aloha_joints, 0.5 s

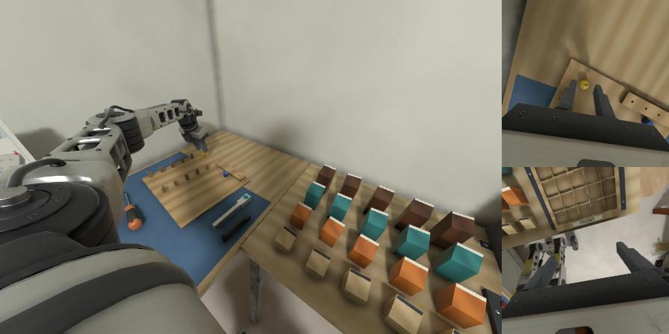R joints 35 101 -13 119 -71 104 -153, 292 -408 247, 0 0 -100, 0 -100 0, 110. L joints 76 68 -82 39 -84 68 -20, 471 659 56, 27 5 -96, 19 -98 0, 32. Torso joints 389. Base. Head 40 37. Camera 106 56 455, 61 51 -61, 64 -77 0
[1.321, 1.191, -1.429, 0.687, -1.464, 1.178, -0.341, 0.29, 0.605, 1.770, -0.230, 2.074, -1.234, 1.819, -2.679, 1.00, 0.389, 0.000, 0.000, 0.000, 0.699, 0.650]

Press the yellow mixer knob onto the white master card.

[1.319, 1.199, -1.430, 0.701, -1.466, 1.176, -0.326, 0.29, 0.604, 1.770, -0.230, 2.073, -1.234, 1.819, -2.679, 1.00, 0.389, 0.000, 0.000, 0.000, 0.699, 0.650]
